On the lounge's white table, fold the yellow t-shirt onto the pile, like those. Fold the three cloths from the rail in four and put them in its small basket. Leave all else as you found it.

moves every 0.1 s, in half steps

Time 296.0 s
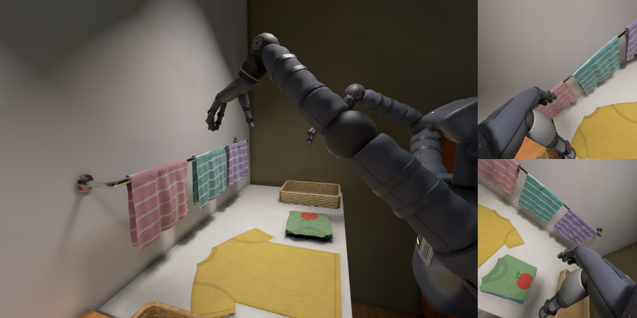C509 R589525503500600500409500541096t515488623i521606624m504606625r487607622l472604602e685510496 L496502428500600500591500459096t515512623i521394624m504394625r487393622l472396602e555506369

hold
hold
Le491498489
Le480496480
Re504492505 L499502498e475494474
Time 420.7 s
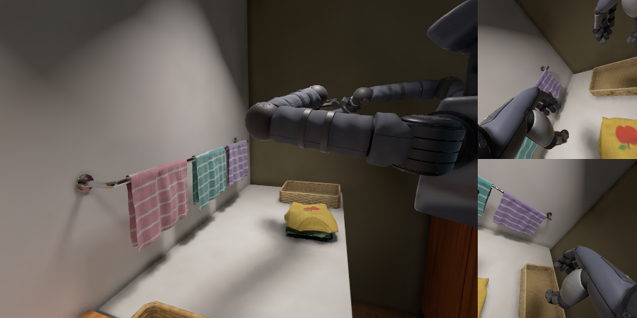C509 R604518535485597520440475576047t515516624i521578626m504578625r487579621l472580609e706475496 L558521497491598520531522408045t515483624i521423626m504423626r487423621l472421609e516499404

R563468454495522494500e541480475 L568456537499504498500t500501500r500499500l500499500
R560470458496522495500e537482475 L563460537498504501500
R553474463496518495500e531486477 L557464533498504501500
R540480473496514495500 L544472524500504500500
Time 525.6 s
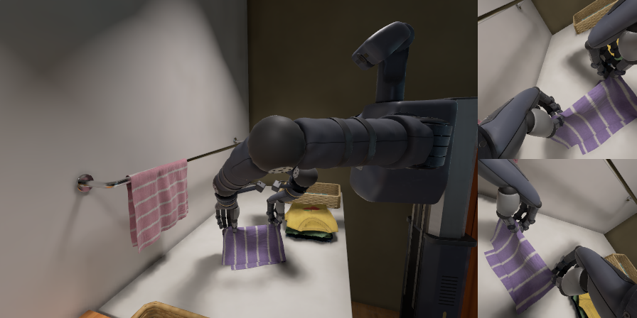C509 R531588451495600498444498583000t516546622i521558626m504557624r487552621l473554610e539526507 L494589442505600501511501401000t517456622i521441626m504442625r487447622l472446610e516506350

R494450501502486499500e492434501 L493448485500486500500
R493452499502484499500e494426505 L494450481500484500500
R492454497500484500500e496422502 L494452476500484500500e509474487
R488456497500484500500e502422504 L492454473500484500500e519460474
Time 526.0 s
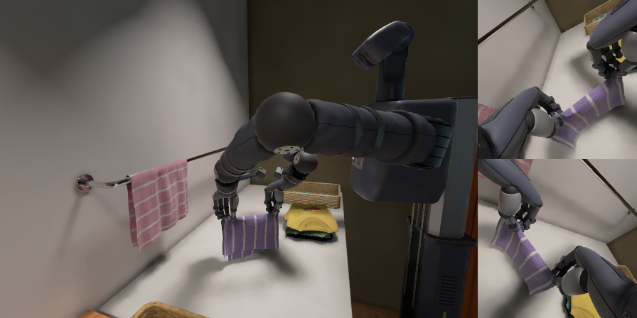C509 R529578450494600498435498576000t516546622i521558626m504557624r487552621l473554610e537511508 L493578438505600502521500402000t517456622i521441626m504442625r487447622l472446610e519498346

R486458498499482498500e506428504 L490458469501482502500e523458472
R486460498499480498500e509442511 L492458468500478500500e524472465
R483462497500474500500 L496462467500474500500e524484461
R480466496500470500500 L495464465500470500500e526486460
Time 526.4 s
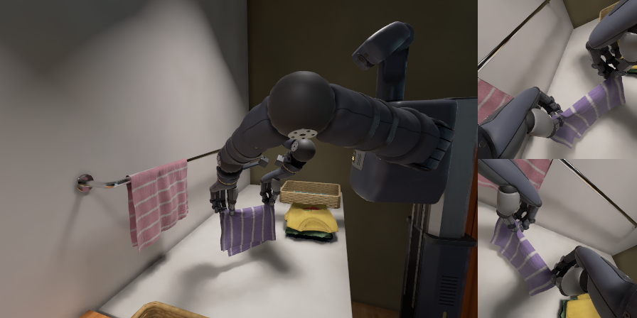C509 R525568449495600497423498563000t516546622i521558626m504557624r487552621l473554610e540497511 L492569431504600503539501408000t517456622i521442626m504442625r487447622l472446610e525491337

R477468497500468500500 L496468462500468500500e527490462
R474470496500466500500 L495472460500466500500e529500456
R474474496500468500500 L495476460500468500500e527510457
R474480496500472500500 L497480464498472501500e522508466
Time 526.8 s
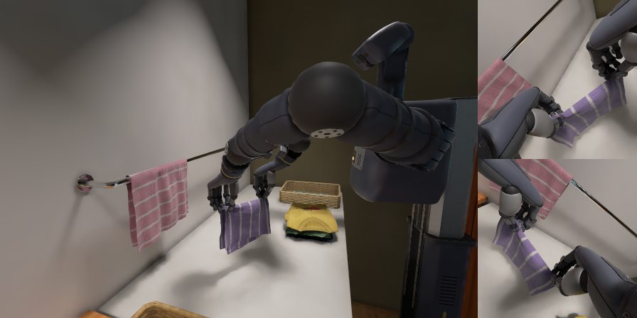C509 R520563448496600497411498546000t516546622i521558626m504557624r487552621l473554610e542493516 L492563424504600504557502418000t517456622i521442626m504442625r487447622l472446610e530491330

R479486497500480500500 L498486470498480501500e518500477
R485490500500486500500 L499490478500486500500
R492494501
L498498495
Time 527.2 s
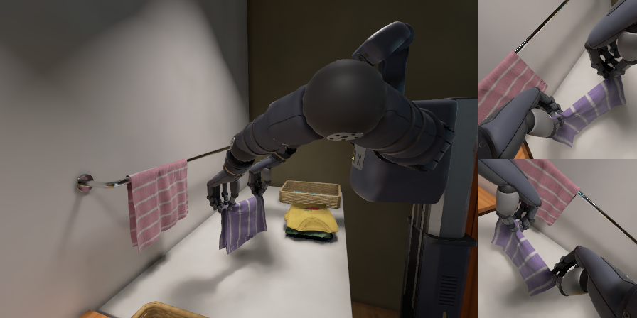C509 R517561448497600496407498536000t516546622i521558626m504557624r487552621l473554610e543492518 L492561420503600505565502424000t517456622i521442626m504442625r487447622l472446610e533491326

hold
hold
hold
hold
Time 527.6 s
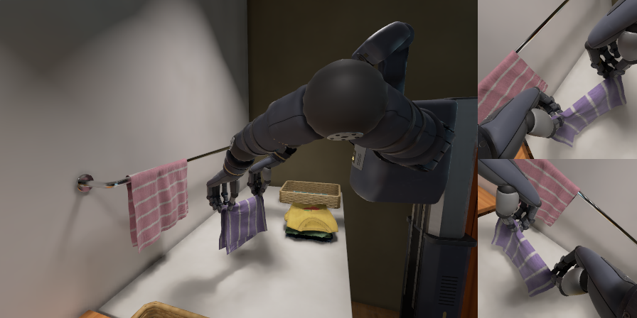C509 R517561448497600496407498536000t516546622i521558626m504557624r487552621l473554610e543492518 L492561419503600505565501424000t517456622i521442626m504442625r487447622l472446610e533491326

hold
hold
hold
hold
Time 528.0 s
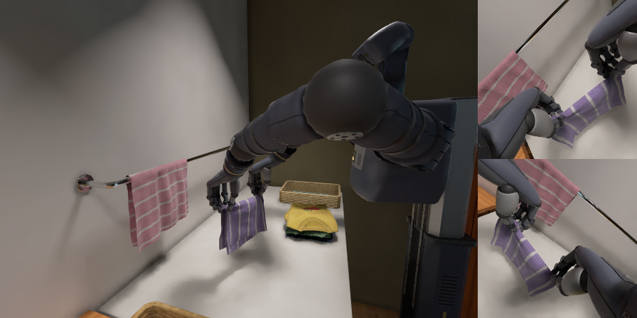C509 R517561448497600496407498536000t516546622i521558626m504557624r487552621l473554610e543492518 L492561419503600505565501424000t517456622i521442626m504442625r487447622l472446610e533491326

hold
hold
B500500495
B500500488
B500500478
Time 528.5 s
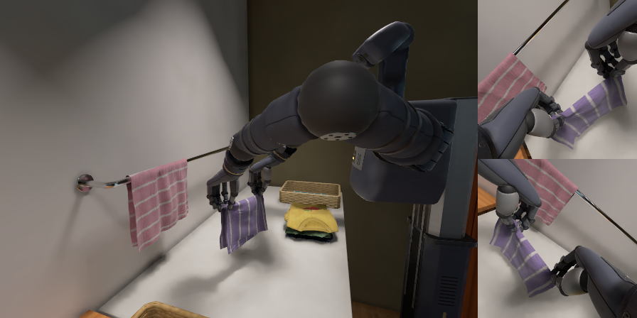C509 R517561450496600496408498538000t516546622i521558626m504557624r487552621l473554610e545492520 L491561422503600505563502423000t517456622i521442626m504442625r487447622l472446610e531491328

B500500469
L499500503 B500500461
R502502504 B500500454
R502502504 B500500447
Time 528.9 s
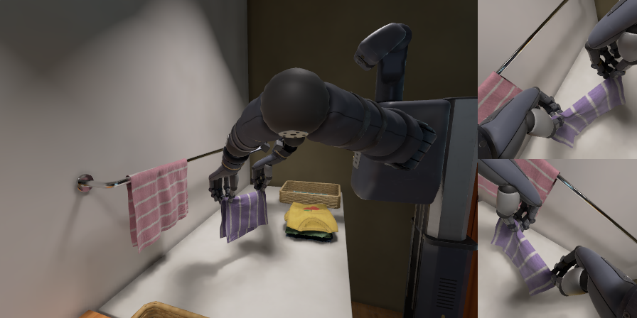C509 R520561463496600497413498549000t516546622i521558626m504557624r487552621l473554610e555492528 L491561439504600504554501416000t517456622i521442626m504442625r487447622l472446610e521491338

B500500441
R502500504 B500500435
B500500430
L498502501 B500500425
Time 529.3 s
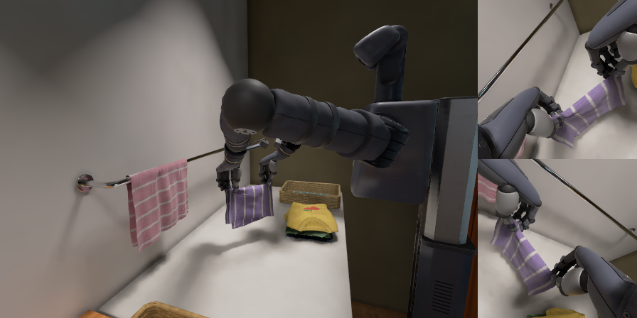C509 R529561483496600498424498565000t516546622i521558626m504557624r487552621l473554610e575492539 L496561464505600503536501407000t517456622i521441626m504442625r487447622l472446610e505491359

B500500422
L500500500 B500500419
B500500417
R503500501 B500500415
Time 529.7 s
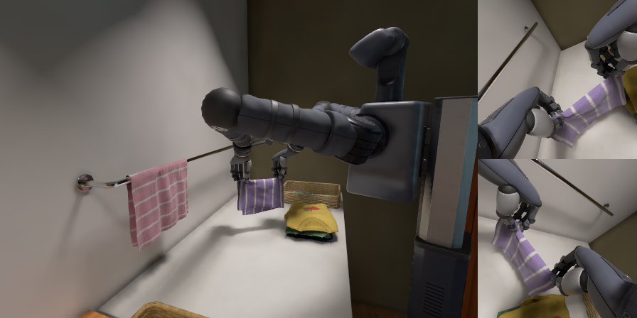C509 R544561504495600499442498582000t516546622i521558626m504556624r487552621l473554610e602492547 L508561494505600502512501401000t517456622i521441626m504442625r487447622l472446610e492491389

B500500415
B500500416
B500500418
B500500421
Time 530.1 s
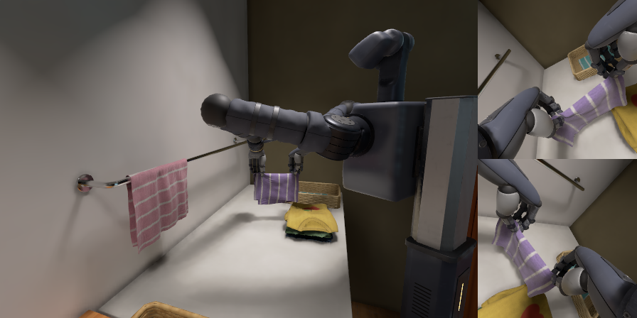C509 R565561521495600500464498593000t516546622i521558626m504555624r487552621l473554610e632492549 L527561520506600501488501401000t517456622i521441626m503442625r487447622l472446610e486491423

B500500424
B500500429
B500500434
B500500439
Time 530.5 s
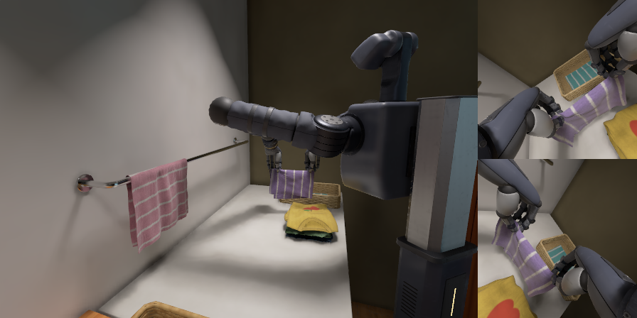C509 R585561531495600501484498599000t517546622i521558626m504555624r487552621l473554610e657492544 L548561538506600499467501405000t517456622i521441626m503442625r487447622l472446610e488491453

B500500445
L496500500 B500500453
B500500461
B500500468
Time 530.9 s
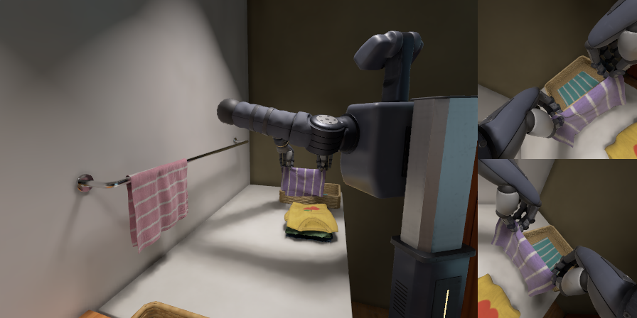C509 R599561535495600502498498600000t517546622i521558626m504555624r487552621l473554610e673492538 L563561547505600499455501411000t517456622i521441626m503442625r487447622l472446610e492491472

R499500498 B500500476
L496500500 B500500485
R497502499
hold
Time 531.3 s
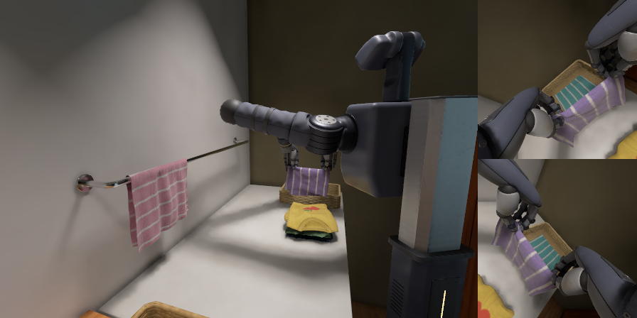C509 R603561536495600502501498600000t517546622i521558626m504555624r487552621l473554610e678492535 L568561549505600499452501413000t517456622i521441626m503442625r487447622l472446610e495491478

hold
L496500500
R503500501
hold
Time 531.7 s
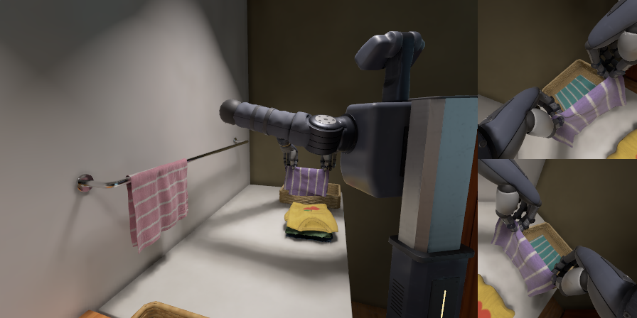C509 R603561536495600502501498600000t517546622i521558626m504555624r487552621l473554610e678492535 L567561549505600499452501412000t517456622i521441626m503442625r487447622l472446610e494491478

hold
hold
R500500500 L500500500
hold
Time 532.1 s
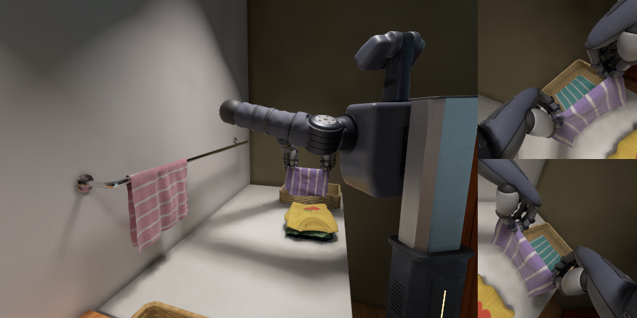C509 R603561536495600502501498600000t517546622i521558626m504555624r487552621l473554610e678492535 L567561549505600499452501412000t517456622i521441626m503442625r487447622l472446610e494491478

hold
hold
hold
hold
hold
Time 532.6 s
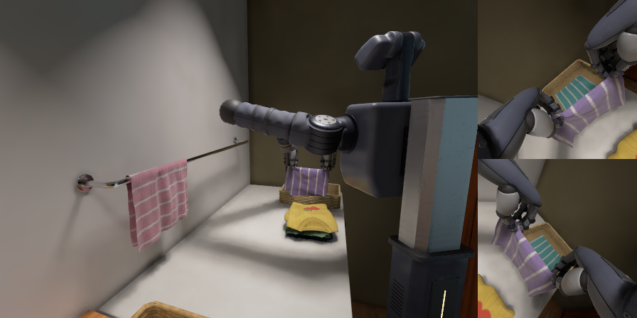C509 R603561536495600502501498600000t517546622i521558626m504555624r487552621l473554610e678492535 L567561549505600499452501412000t517456622i521441626m503442625r487447622l472446610e494491478

hold
hold
R500508500 L498508501
R500518500 L496518502
R499530503 L497530503
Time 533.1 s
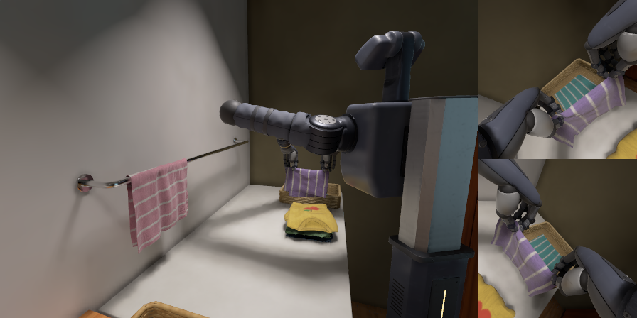C509 R602563536495600502501498600000t517546622i521558626m504555624r487552621l473554610e678493536 L567563549505600499452502412000t517456622i521441626m503442625r487447622l472446610e494492478

R499538507 L497536508
R500540511 L498540510
R503540512 L499540512
R504540514 L499540513
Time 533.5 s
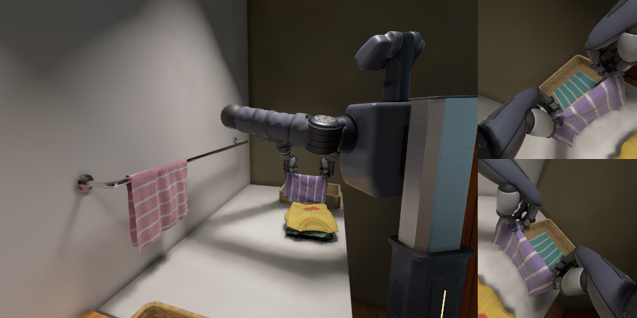C509 R602571538495600502501498600000t517546622i521558626m504555624r487552621l473554610e677498537 L567571551505600499452501412000t517456622i521441626m503442625r487447622l472446610e495496481

R505538515e503516503 L501538517
R507536521 L504534523e516508526
R510530526 L505530526
R514524531 L510524531
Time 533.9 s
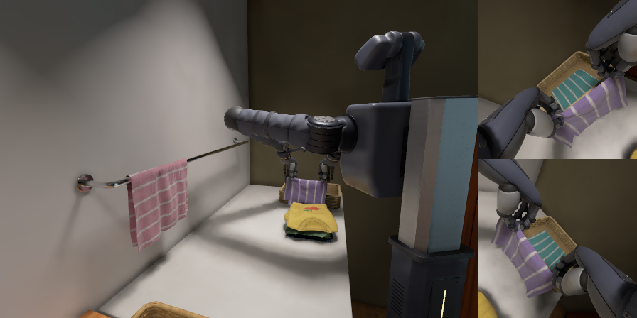C509 R603578542495600502501498600000t517546622i521558626m504555624r487552621l473554610e678502537 L568578556505600498452501412000t517456622i521441626m503442625r487447622l472446610e498498486

R516518535 L511520534
R517516536 L512514536
R517514536 L514512535
R517512536 L515510537
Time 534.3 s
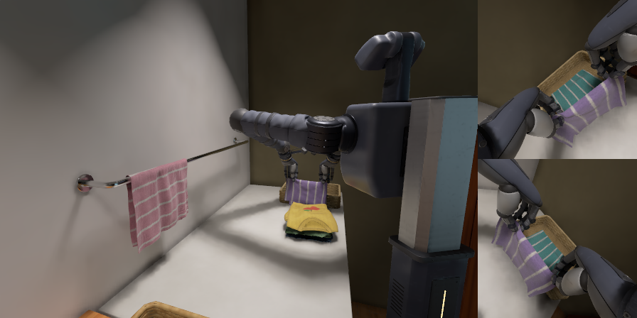C509 R606581550495600502501498600000t517546622i521558626m504555624r487552621l473554610e682504537 L571581563505600498452501412000t517456622i521441626m503442625r487447622l472446610e503500492

R517510538 L515510537
R517512538e519502498 L515512537
R517514538e517502499 L515512537
R517514536e517504499 L512514536
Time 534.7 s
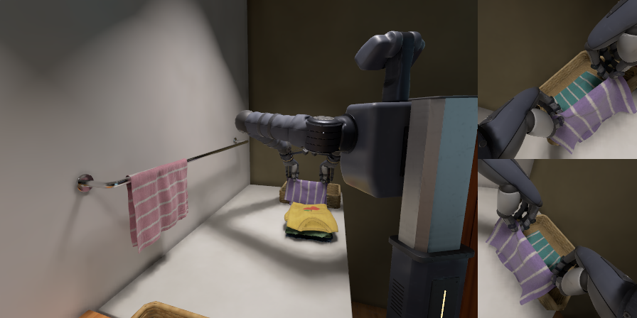C509 R609583558495600502501498600000t517546622i521558626m504555624r487552621l473554610e686504537 L574583571505600498452501412000t517456622i521441626m503442625r487447622l472446610e508501498

R517516536e513508499 L512516536
R518520534e513510499 L513520534
R516518535 L512516536
R517518536 L512516536500500500500
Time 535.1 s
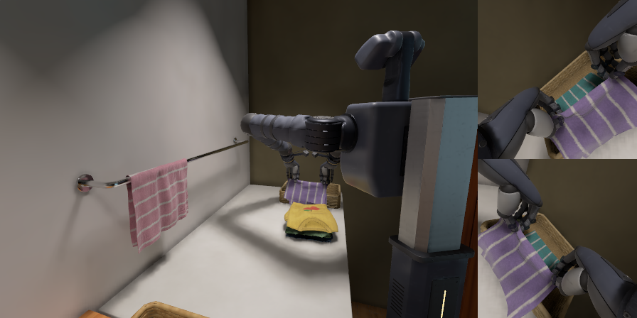C509 R612587565495600502501498600000t517546622i521558626m504555624r487552621l473554610e688506537 L577587579505600498452501412000t517456622i521441626m503442625r487447622l472446610e514504504

R516520535 L513520534
R516522535 L513520534
R518522534 L513522534
R517524532 L510522533
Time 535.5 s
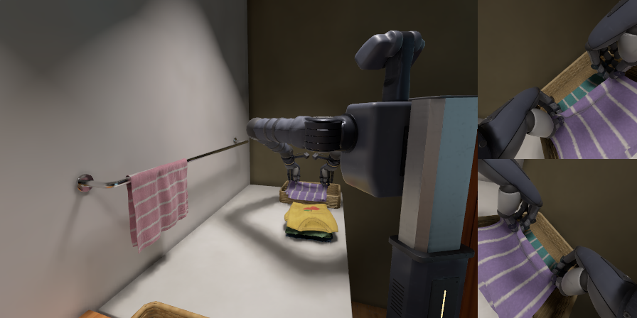C509 R615591572495600502501498600000t517546622i521558626m504555624r487552621l473554610e690509537 L580592586505600498452501413000t517456622i521441626m503442625r487447622l472446610e519509508

R515524533 L511524530
R515526533e501512502 L511524530
R514526531 L510524531
R514526531t501512495 L511524530e533522516
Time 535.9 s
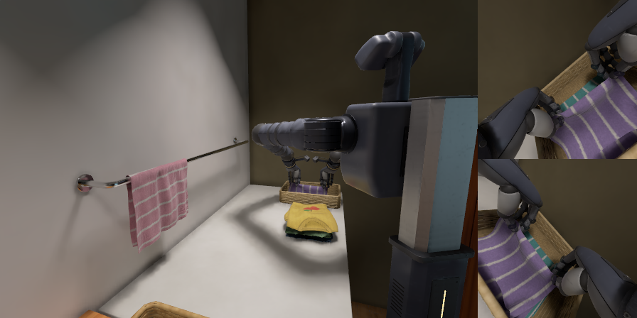C509 R617596578495600502501499600000t517546622i521558626m504555624r487552621l473554610e690512537 L582597592505600498452501412000t517456622i521441626m503442625r487447622l472446610e525516512

R516528530 L511526528e536522517
R515528528 L511526528e531530510
R515528528i500487495m500497499 L511526528
R514528531 L510524531
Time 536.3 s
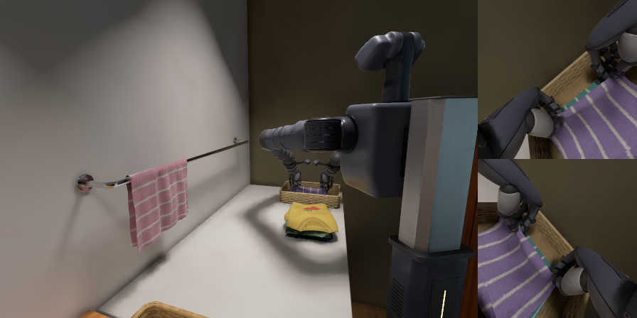C509 R619602585495600502501498600000t517546622i521558626m504555624r487552621l473554610e690515536 L584602598505600498452501413000t517456622i521441626m503442625r487447622l472446610e533522515

R514528531 L511524528
R514526526 L512524525
R513522523t500513494 L508522523
R510518517 L506516517
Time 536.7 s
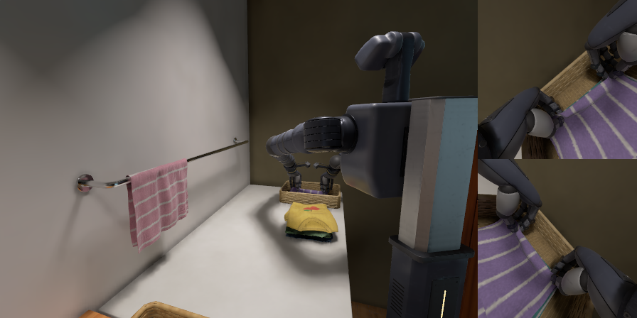C509 R622607590495600502501498600000t517546622i522558626m504554624r487552621l473554610e689519536 L587607603505600498452501413000t517456622i521441626m503442625r487447622l472446610e541530516

R507514510 L505510511
R502506505e494498501
L498502501
R501500502 L498500501
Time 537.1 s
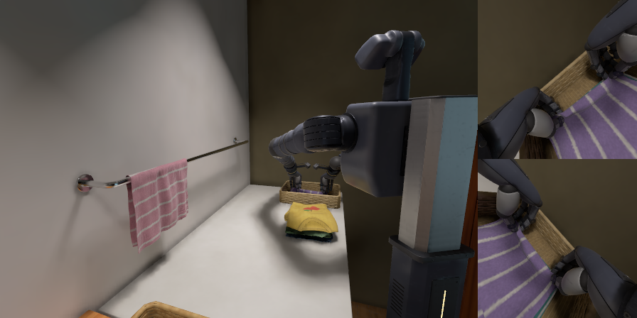C509 R622608591495600502501498600000t517546622i522558626m504554624r487552621l473554610e688519536 L587608604505600498452501412000t517456622i521441626m503442625r487447622l472446610e544531516

hold
hold
R502498499
Rt499507497i499491496m501500500r500502500l499502500 L498496501t500493497i500509497m501503499r500498500l500498500
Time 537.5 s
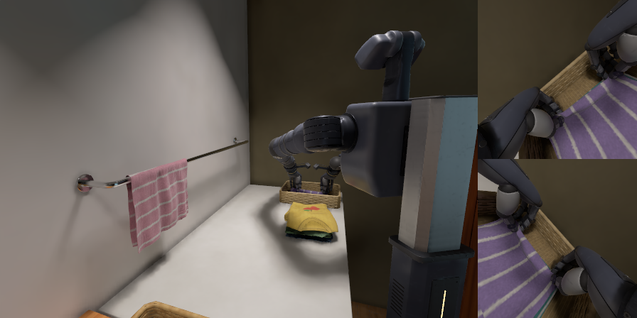C509 R622608591495600502501498600000t517546622i522558626m504554624r487552621l473554610e688519536 L587608605505600498452501412000t517456622i521441626m504442625r487447622l472445610e544531516

R503496501t498496500i499497498m500503501r500506500l500505500 Lt499503500i500503499m501500500r500495500l500495500
Rt498488502i499501499m500505501r500508500l501506500 L501496502t498511502i500498500m500497501r501492500l501494500
R501498502t498484503i499504500m500508502r500508500l500507500 L501498502t498513502i499495499m500495500r500492500l500494499
R500498500t498486502m500505501r500506500l500506500 Lt498512502i500495500r500494500l500494500
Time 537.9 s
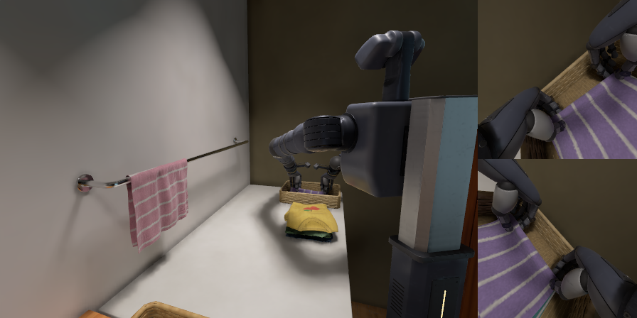C509 R623608591495600502502498600011t515534624i521561625m504561625r487560621l473561610e688519536 L587608605505600498452501412013t515466624i521439625m504439625r487439622l473439609e544531517

R498496501t499490501i500507501m500506501r500507500l499508500 L502498499t499508501i500494500m500495500r500494500l500493500
Rt500497500i500503500m500503500r500504500l500505500 L502496499t500504500l500494500
R500496500t500496500i500505500m500506500r500506500l500507500 Lt500504500i500495500m500495500r500494500l500493500
R500494500t500498500i500502500m500503500r500503500l500503500 L500496500i500497500m500497500r500497500l500496500
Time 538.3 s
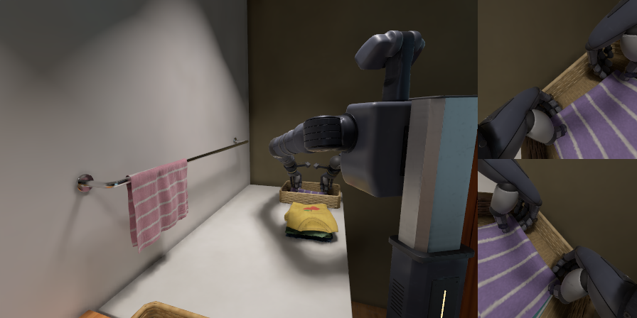C509 R622607591495600502501498600024t515527624i521566626m504566625r487567621l473569610e688519536 L587607605505600498452501412024t515473624i521433625m504434625r487433622l472431609e544531517

R500484500t500496500i500504500m500504500r500504500l500504500 L500484500t500503500i500497500m500496500r500496500l500496500
R500472500 L500470500t500503500i500497500m500497500r500497500l500497500
R499454498t500497500i500503500m500503500r500503500l500504500 L499454498t500503500i500497500m500497500r500497500
R499442494502502499500t500497500i500503500m500503500r500503500 L498442496502498499500t500504500i500497500m500497500r500497500l500497500
